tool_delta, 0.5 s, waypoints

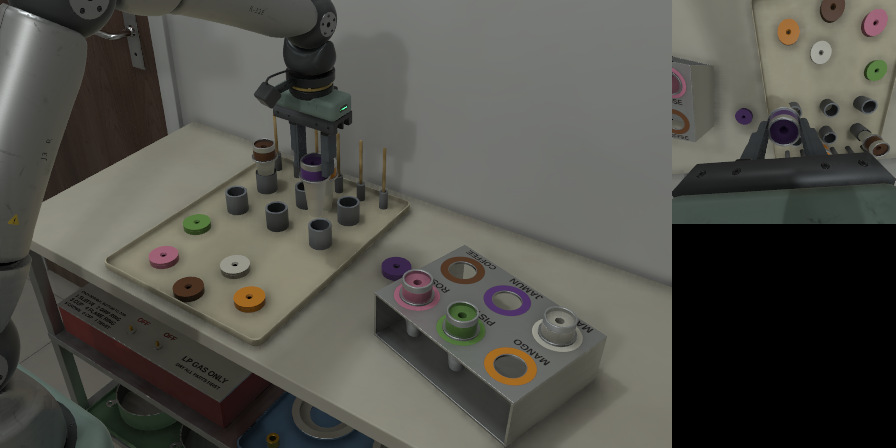R -43 545 941, 0 100 0, -81 0 58, 41. Base. Camera 735, -1 57 82, 100 2 0

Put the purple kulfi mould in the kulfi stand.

R503299491500500500490 B500500500
